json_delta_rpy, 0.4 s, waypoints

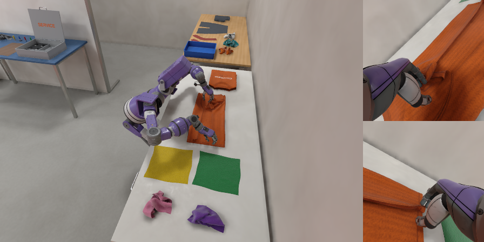R 596 -207 837, 26 4 -96, 96 -5 26, 30, tips 15 24 124, 21 69 125, 4 70 125, -12 70 121. L 431 244 855, -6 -1 -100, -99 14 6, 30, tips 15 -24 125, 21 -69 125, 4 -70 126, -12 -70 122. Base. Camera 764 -1293 1956, -26 71 -66, 93 36 2

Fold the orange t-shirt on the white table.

{"right": {"position": {"x": -57.5, "y": -24.0, "z": 68.8}, "rotation": {"roll": -1.9, "pitch": 13.5, "yaw": -23.7}, "grip": 0.31, "thumb": {"thumb_x": -0.1, "thumb_y": -0.6, "thumb_z": 0.1}, "index": {"index_x": 0.0, "index_y": 0.6, "index_z": 0.0}, "middle": {"middle_x": 0.0, "middle_y": 0.3, "middle_z": 0.2}, "ring": {"ring_x": 0.0, "ring_y": 0.1, "ring_z": 0.0}}, "left": {"position": {"x": -15.4, "y": -3.0, "z": 71.6}, "rotation": {"roll": -1.6, "pitch": 0.9, "yaw": -14.5}, "thumb": {"thumb_x": 0.0, "thumb_y": -0.1, "thumb_z": 0.0}, "index": {"index_x": 0.0, "index_y": 0.1, "index_z": 0.0}, "middle": {"middle_x": 0.0, "middle_y": -0.8, "middle_z": 0.1}, "ring": {"ring_x": -0.2, "ring_y": -0.1, "ring_z": -0.2}}, "base": {"forward": 0.0, "left": 0.1, "turn_left": 0.0}}
